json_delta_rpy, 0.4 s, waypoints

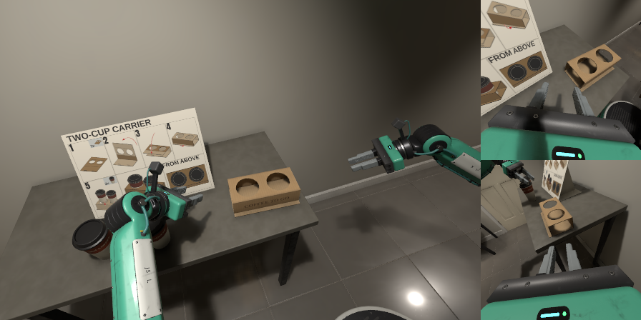R 551 -124 132, 48 74 -47, 83 -55 -3, 22. L 711 371 152, 39 -67 -63, -87 -50 -1, 51. Base. Camera 278 420 689, 63 -32 -71, -50 -86 -6

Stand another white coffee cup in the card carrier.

{"right": {"position": {"x": -24.8, "y": -80.2, "z": 53.3}, "rotation": {"roll": -5.4, "pitch": 3.1, "yaw": -9.4}}, "left": {"position": {"x": -26.8, "y": 89.1, "z": 9.9}, "rotation": {"roll": -0.5, "pitch": -3.3, "yaw": 27.3}, "grip": 1.00}}
